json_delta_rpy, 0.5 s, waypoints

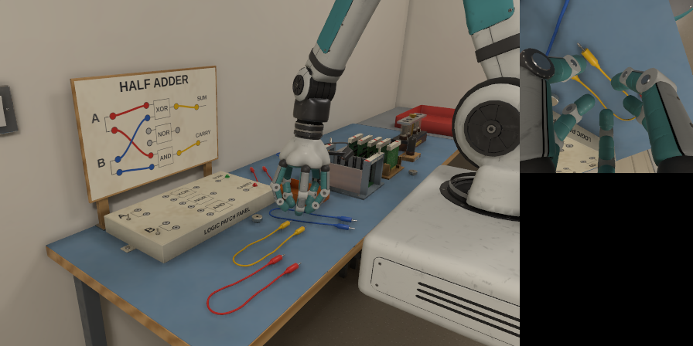R 420 -74 81, 1 14 -99, 2 99 14, 54, tips 0 -47 147, 21 -7 147, 17 23 147, -17 24 147, -21 -7 147. Base. Camera 24 591 440, 56 -75 -35, -80 -61 1

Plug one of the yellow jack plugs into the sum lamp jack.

{"arm": {"position": {"x": 5.1, "y": -3.2, "z": -51.9}, "rotation": {"roll": -0.2, "pitch": 0.5, "yaw": -1.0}, "thumb": {"thumb_x": 0.0, "thumb_y": -0.2, "thumb_z": 0.0}, "index": {"index_x": -0.1, "index_y": 0.1, "index_z": 0.0}, "middle": {"middle_x": 0.4, "middle_y": 0.1, "middle_z": 0.0}, "ring": {"ring_x": 0.2, "ring_y": 0.0, "ring_z": 0.0}, "little": {"little_x": 0.1, "little_y": 0.1, "little_z": 0.0}}, "base": {"forward": 0.0, "left": -0.1, "turn_left": 0.0}}
